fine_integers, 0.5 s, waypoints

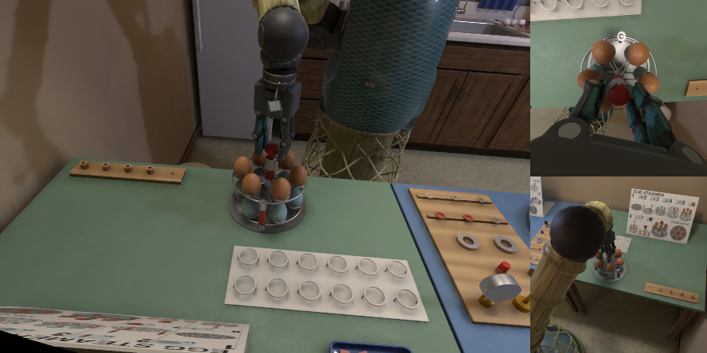R 678 -137 176, -1 -1 -100, 2 -100 1, 40. Base. Camera 1211 59 541, -73 -28 -62, -41 91 6
67792,-13662,17592,31363,299,-90,3977,0,0,0

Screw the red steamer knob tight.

67773,-13716,17551,29037,11941,-40,3978,20,4,0
